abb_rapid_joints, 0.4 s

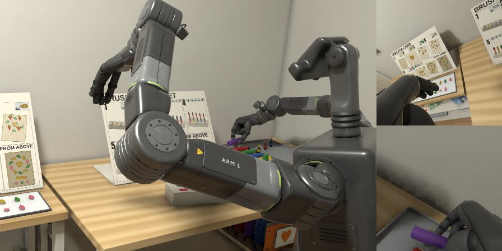R joints -53 116 44 56 140 -36 -13, 639 -560 48, 18 29 -94, 97 -23 12, 7, tips 15 31 124, 15 62 125, 7 44 68, -10 40 60, -21 40 55. L joints 130 53 -69 96 -94 105 -139, 498 281 333, 0 0 -100, -100 0 0, 96, tips 15 12 123, 21 -106 124, 4 -106 125, -13 -107 122, -28 -104 102. Torso joints 154. Base. Camera -176 999 543, 55 -80 -25, -81 -58 8
T_ROB_R: MoveAbsJ [-53.0,115.8,44.3,56.0,140.2,-36.0,-12.7], vmax, fine, tool0;
T_ROB_R: g_MoveTo 6.9;
T_ROB_R: Set_thumb [14.8,31.4,124.0];
T_ROB_R: Set_index [15.3,62.4,125.0];
T_ROB_R: Set_middle [6.7,44.2,68.4];
T_ROB_R: Set_ring [-9.7,40.2,60.3];
T_ROB_R: Set_little [-21.2,39.8,54.5];
T_ROB_L: MoveAbsJ [130.4,53.3,-68.6,96.0,-93.8,104.9,-138.8], vmax, fine, tool0;
T_ROB_L: g_MoveTo 96.0;
T_ROB_L: Set_thumb [15.0,12.0,123.1];
T_ROB_L: Set_index [21.1,-105.7,124.2];
T_ROB_L: Set_middle [4.0,-106.2,125.3];
T_ROB_L: Set_ring [-12.6,-106.9,121.5];
T_ROB_L: Set_little [-28.2,-104.4,102.2];
Set_torso [154.0];
Set_base [0.0,0.0,0.0];

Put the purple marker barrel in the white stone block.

T_ROB_R: MoveAbsJ [-42.2,105.1,41.6,78.0,127.5,-26.5,-17.6], vmax, fine, tool0;
T_ROB_R: g_MoveTo 0.0;
T_ROB_R: Set_thumb [16.0,39.5,122.0];
T_ROB_R: Set_index [16.3,55.4,122.9];
T_ROB_R: Set_middle [6.7,44.3,64.4];
T_ROB_R: Set_ring [-9.7,41.2,57.3];
T_ROB_R: Set_little [-21.3,41.0,51.7];
T_ROB_L: MoveAbsJ [130.3,53.2,-68.6,95.9,-93.8,104.9,-138.9], vmax, fine, tool0;
